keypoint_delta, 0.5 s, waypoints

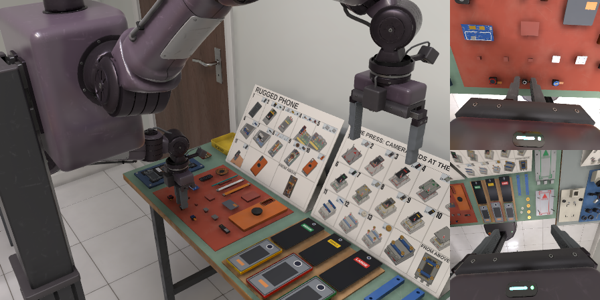R 254 386 722, 0 100 0, 57 0 -82, 110. L -180 809 1195, -1 100 0, 53 0 -85, 22. Base. Camera 838, -3 47 88, 100 6 0

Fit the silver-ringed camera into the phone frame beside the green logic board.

R499500500501500500501500500 L501504500488500518511500481 B500500500
